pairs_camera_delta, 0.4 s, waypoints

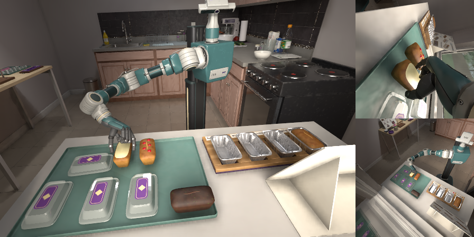R -224 123 747, 10 99 -5, 99 -10 6, 48, tips 15 3 124, 15 90 126, 6 43 74, -10 40 66, -22 39 60. Base. Camera 516, -4 -87 -49

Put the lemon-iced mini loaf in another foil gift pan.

position x=+0 y=+0 z=+0 grip=-15 thumb thumb_x=+0 thumb_y=+11 thumb_z=+0 index index_x=+0 index_y=-11 index_z=+0 middle middle_x=+0 middle_y=+0 middle_z=+0 ring ring_x=+0 ring_y=+0 ring_z=-1 little little_x=+0 little_y=+0 little_z=+0 | base forward=+0 left=+0 turn_left=+0.0
